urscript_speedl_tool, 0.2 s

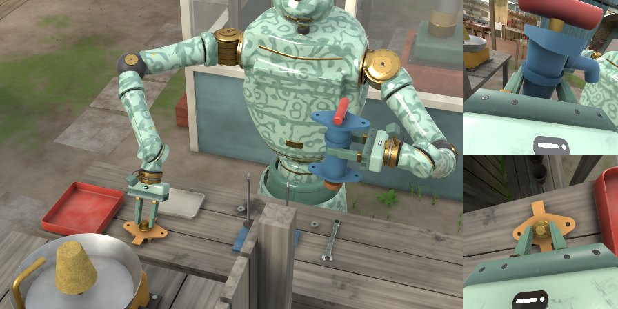R -275 1270 1366, -15 87 -47, -95 1 32, 34. L 238 921 1265, -95 0 33, 33 -2 95, 58. Base. Camera 1316, -1 60 80, 100 2 0

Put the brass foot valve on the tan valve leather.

speedl(in_tool([-0.002, 0.000, 0.002, 0.00, 0.00, 0.00]), a=5) # right
rq_move(154) # right
speedl(in_tool([0.000, 0.000, 0.000, 0.00, 0.00, 0.00]), a=5) # left
rq_move(144) # left
set_base([0.000, 0.000, 0.00])
